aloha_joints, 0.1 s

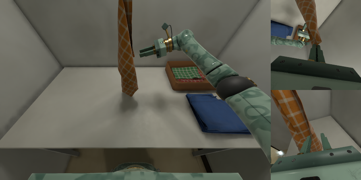R joints 79 22 -53 59 144 -80 -41, 629 -36 315, 5 95 -32, 100 -5 0, 33. L joints 151 12 -119 61 163 -81 174, 575 35 569, 46 -38 -80, 87 38 32, 3. Torso joints 319. Base. Head 0 49. Camera 152 0 553, 66 0 -75, 0 -100 0
[2.638, 0.213, -2.073, 1.064, 2.844, -1.417, 3.030, 0.02, 1.383, 0.392, -0.922, 1.037, 2.521, -1.403, -0.722, 0.30, 0.319, 0.000, 0.000, 0.000, -0.001, 0.850]

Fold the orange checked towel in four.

[2.639, 0.213, -2.073, 1.065, 2.844, -1.417, 3.030, 0.05, 1.371, 0.373, -0.919, 1.057, 2.484, -1.344, -0.720, 0.30, 0.319, 0.000, 0.000, 0.000, -0.001, 0.850]
